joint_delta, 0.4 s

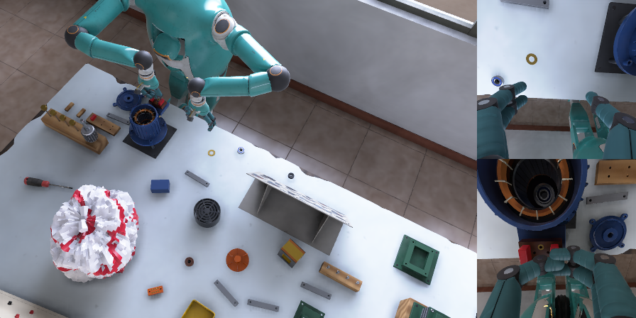R joints 95 29 -71 113 -93 93 10, 329 30 165, 0 -1 -100, 5 -100 1, 0, tips 0 1 123, 12 0 125, -12 0 125. L joints 81 90 -74 137 -90 76 -21, 319 269 151, 0 -1 -100, 4 -100 1, 91, tips 0 55 145, 12 -54 146, -12 -54 147. Torso joints 468. Base. Camera 1034 816 1529, -41 -20 -89, -50 86 4

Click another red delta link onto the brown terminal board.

R507501506500509504500500t500500500i500499500m500499500 L501501501501501501501501t500500500i500500500m500500500 B500500500
